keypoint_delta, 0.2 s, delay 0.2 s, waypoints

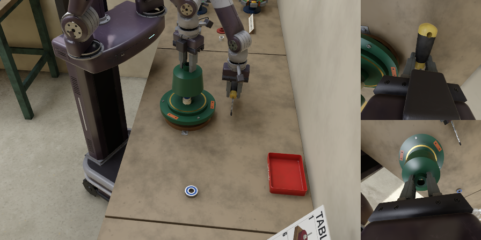R 21 717 1069, -1 100 0, 78 1 -63, 30. L 196 872 1112, 0 100 0, 99 0 -17, 29. Base. Camera 944, -1 67 74, 100 1 0

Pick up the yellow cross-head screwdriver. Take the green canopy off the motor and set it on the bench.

R501460500523500481477500519 L500459500490501501510501498 B500500500
